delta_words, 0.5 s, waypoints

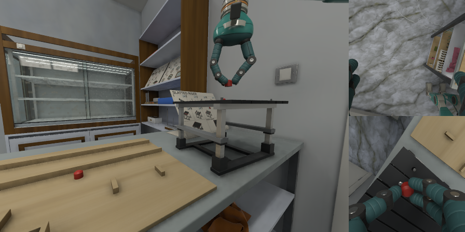R 141 -65 325, -3 100 1, -95 -3 31, 9, tips 0 -15 145, 12 10 147, -12 11 146. L -614 -170 -143, -19 97 18, 70 0 71, 126, tips 0 75 145, 12 -74 147, -12 -74 147. Base. Head -46 6. Camera 184, 0 10 100, 100 0 0

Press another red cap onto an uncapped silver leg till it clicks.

R right 127 up 10 away 64 ccw 11 close 9t500507497i500496498m500493497 L up 1 tipaway 0 E500501
